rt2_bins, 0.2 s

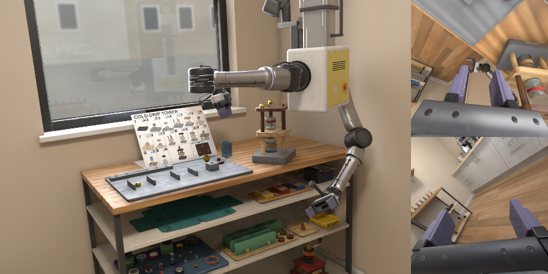R -98 238 681, -7 100 5, 85 8 -52, 94. L 348 255 1062, -29 -5 -96, 17 -99 0, 39. Base. Camera -706 1717 1344, 62 -76 -21, -78 -62 -6

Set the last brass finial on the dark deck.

0 128 128 128 128 128 128 0 143 160 112 129 123 144 149 128 128 128
